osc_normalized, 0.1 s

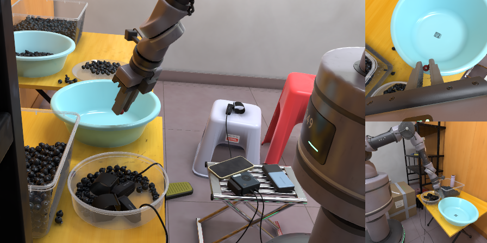R 569 -220 143, 32 -29 -90, -67 -75 0, 16. Camera 517 729 634, -10 -87 -48, -99 6 10

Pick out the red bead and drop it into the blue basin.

[0.046, -0.136, -0.048, -0.014, -0.013, -0.048, 1.00]
